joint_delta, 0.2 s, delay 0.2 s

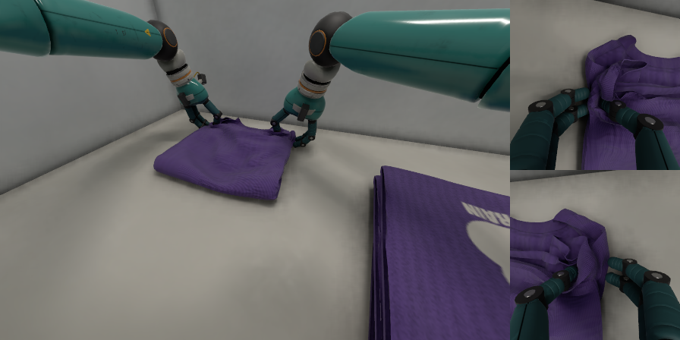R joints 70 14 -43 53 45 -72 136, 634 -7 24, 32 18 -93, -4 -98 -21, 39, tips 0 -33 147, 12 25 147, -12 22 146. L joints 72 34 -49 36 -101 65 -93, 677 240 21, 26 -26 -93, -22 -96 20, 11, tips 0 15 144, 12 -15 146, -12 -12 145. Torso joints 480. Base. Head 10 38. Camera 192 15 247, 78 14 -62, 17 -99 0

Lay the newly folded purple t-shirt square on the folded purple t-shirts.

R500500500499499501500472t500522493i500487496m500489498 L501498500498500499499517t500509502i500492501m500489502 T499
